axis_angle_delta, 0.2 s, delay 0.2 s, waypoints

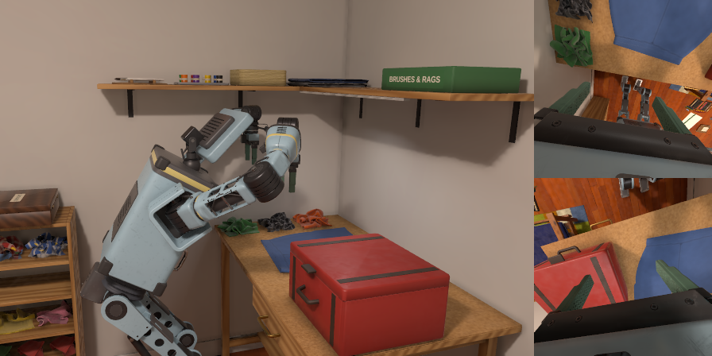R 438 -226 399, 0 0 -100, 0 100 0, 110. L 418 225 417, 0 0 -100, 0 -100 0, 110. Base. Camera -80 -1759 767, 27 94 -21, 96 -28 2

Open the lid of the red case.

right position: -1.8 -3.9 -0.3; rotation: -0.65 0.69 -0.32 0.3
left position: 0.0 0.0 0.1; rotation: -0.38 -0.91 0.15 0.1
